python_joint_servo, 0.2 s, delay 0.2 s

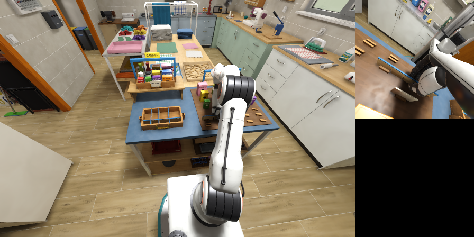R joints 17 43 72 -56 127 119, 553 -213 49, -2 0 -100, -100 0 2, 14, tips 21 49 176, 33 84 178, 9 84 178, -14 57 94, -30 55 84. Torso joints 484. Base. Camera 19 147 686, 64 -7 -76, -11 -99 0
arm.servo_j([0.296, 0.751, 1.256, -0.972, 2.216, 2.084])
arm.gripper.move(0.014)
arm.move_thumb(0.021, 0.049, 0.176)
arm.move_index(0.033, 0.084, 0.178)
arm.move_middle(0.009, 0.084, 0.178)
arm.move_ring(-0.014, 0.057, 0.094)
arm.move_little(-0.030, 0.055, 0.084)
torso.move(0.484)
base.move(0.000, 0.000, 0.000)

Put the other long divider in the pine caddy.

arm.gripper.move(0.001)
arm.move_thumb(0.021, 0.055, 0.176)
arm.move_index(0.034, 0.074, 0.178)
arm.move_middle(0.009, 0.077, 0.178)
